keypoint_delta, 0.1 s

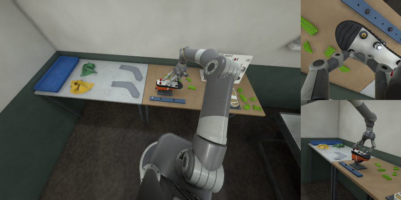R 256 754 664, 0 100 0, -93 0 -38, 19, tips 0 -18 175, 30 126 156, 0 24 176, -30 126 155. Camera 934, 0 87 50, 100 0 0

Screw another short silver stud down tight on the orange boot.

R498501499483500493517500508t500510498i500501499m500493499r500500500
